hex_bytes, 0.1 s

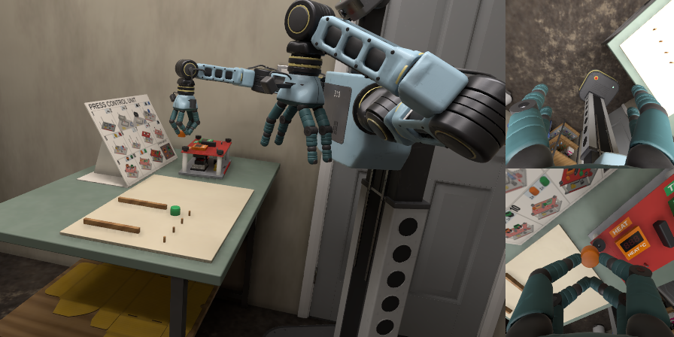R -225 264 1303, 1 100 -1, 69 0 72, 19, tips 18 -17 130, 19 19 131, -19 5 126, -19 -5 126. L 92 146 667, 0 100 0, -60 0 80, 112, tips 19 66 131, 19 -66 131, -19 -66 131, -19 66 131. Base. Camera 1237, 3 28 96, 100 -9 0

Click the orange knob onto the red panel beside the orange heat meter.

78D8F781C7F981867DF49800800800800800800800800800800800800800800800800800800000800800800800800800800800800800800800800800800
